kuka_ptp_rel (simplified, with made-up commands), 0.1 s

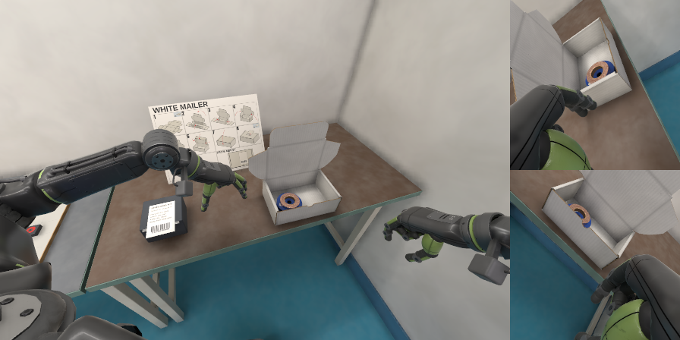R joints 26 43 -7 126 67 -95 -4, 405 -218 1001, 0 1 -100, 71 71 1, 22, tips 15 21 124, 15 73 125, 6 43 74, -10 40 66, -22 39 59. L joints 55 71 -53 125 80 -62 5, 406 215 999, 0 -1 -100, -70 72 0, 96, tips 15 11 123, 24 -104 124, 7 -105 125, -10 -40 66, -21 -39 60. Torso joints 450. Base. Head 18 42. Camera 99 26 1426, 71 23 -67, 31 -95 0

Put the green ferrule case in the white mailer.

R: PTP_REL {A1 -0.08, A2 0.04, A3 0.09, A4 0.07, A5 0.05, A6 0.01, A7 0.00}
R: GRIP(22.0)
L: PTP_REL {A1 0.01, A2 0.02, A3 0.01, A4 0.10, A5 -0.04, A6 -0.02, A7 0.09}
SET_base({forward -8.6, left 24.8, turn_left -3.07})
